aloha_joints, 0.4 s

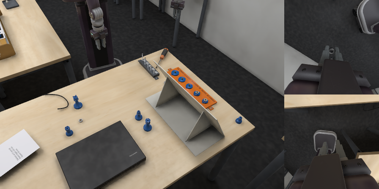R joints -20 35 51 79 -1 15 4, 391 -65 105, 0 -1 -100, 30 -95 1, 28. L joints 70 56 26 79 0 20 -114, 199 579 86, 0 -1 -100, -70 -71 1, 19. Torso joints 792. Base. Camera 1569 -258 942, -62 25 -75, 37 93 0
[1.222, 0.972, 0.456, 1.373, -0.006, 0.352, -1.996, 0.20, -0.357, 0.620, 0.885, 1.383, -0.019, 0.254, 0.075, 0.30, 0.792, 0.000, 0.000, 0.000]

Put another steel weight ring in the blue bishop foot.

[1.220, 0.973, 0.455, 1.371, -0.010, 0.354, -1.991, 0.00, -0.357, 0.622, 0.883, 1.380, -0.018, 0.257, 0.073, 0.30, 0.792, 0.085, 0.010, -0.004]
